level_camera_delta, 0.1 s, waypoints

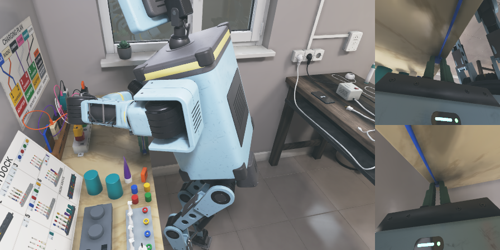R -285 759 1337, -14 71 69, -98 1 -21, 11. L -183 760 879, 12 87 -49, 97 0 23, 15. Base. Camera 1580, 1 58 82, 100 -2 0

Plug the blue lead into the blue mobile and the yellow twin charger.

R500454500500500500489 L500463500500500500485 B500500500
